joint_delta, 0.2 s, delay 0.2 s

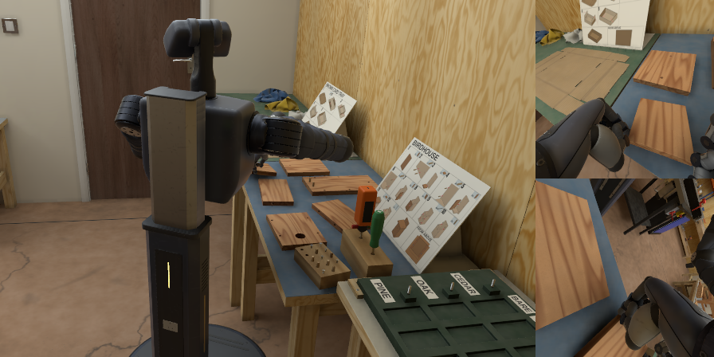R joints 69 26 -76 89 95 -77 -94, 507 -23 36, 36 13 -93, -79 57 -23, 0, tips 21 44 80, 17 49 125, 6 44 74, -10 40 66, -22 39 60. L joints 49 25 -47 88 52 -71 39, 596 51 34, -21 -35 -91, -96 23 14, 0, tips 21 -44 80, 17 -51 125, 6 -44 74, -10 -40 66, -22 -39 59. Torso joints 633. Base. Camera -1113 -519 723, 89 24 -39, 29 -96 6

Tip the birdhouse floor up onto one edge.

R547512527495542452501500t501500500i500497499m500500500r500500500l500500500 L559471508486516447516500t500500500i501504499m500500500r500500500l500500500 T501 B500500500
